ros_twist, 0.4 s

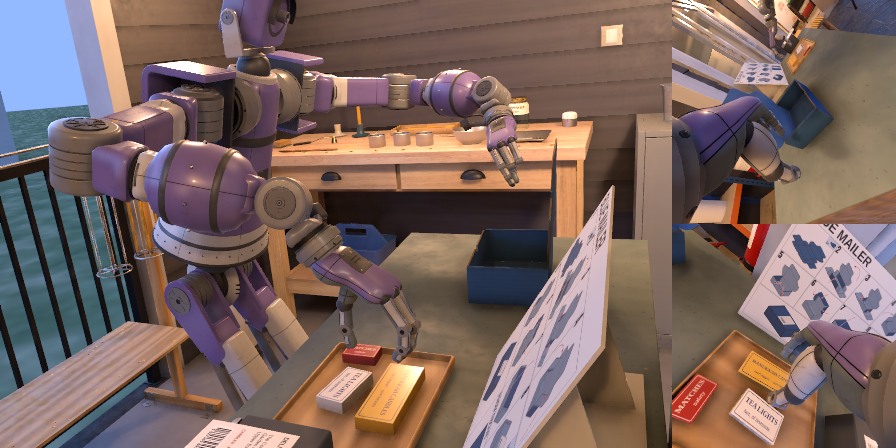R 476 -436 87, 0 -1 -100, 100 0 0, 59, tips 15 9 125, 21 83 126, 4 84 125, -12 84 122. L 553 210 151, 38 -13 -92, -4 99 -15, 37, tips 15 -11 124, 15 -83 126, 7 -43 74, -10 -41 66. Base. Camera 763 -1093 468, -43 86 -28, 90 41 -11

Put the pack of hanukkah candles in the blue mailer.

right_twist: {linear: {x: 0.034, y: -0.001, z: -0.127}, angular: {x: 0.00, y: 0.00, z: 0.00}}
right_gripper: {position: 0.057}
right_thumb: {thumb_x: 0.000, thumb_y: -0.003, thumb_z: 0.000}
right_index: {index_x: 0.000, index_y: -0.001, index_z: 0.000}
right_middle: {middle_x: 0.000, middle_y: -0.003, middle_z: 0.000}
right_ring: {ring_x: 0.000, ring_y: 0.000, ring_z: 0.000}
left_twist: {linear: {x: 0.000, y: 0.000, z: 0.000}, angular: {x: 0.00, y: 0.00, z: 0.00}}
left_gripper: {position: 0.037}
left_thumb: {thumb_x: 0.000, thumb_y: 0.000, thumb_z: 0.000}
left_index: {index_x: 0.000, index_y: 0.000, index_z: 0.000}
left_middle: {middle_x: 0.000, middle_y: 0.000, middle_z: 0.000}
left_ring: {ring_x: 0.000, ring_y: 0.000, ring_z: 0.000}
cmd_vel: {linear: {x: 0.000, y: 0.000}, angular: {z: 0.000}}
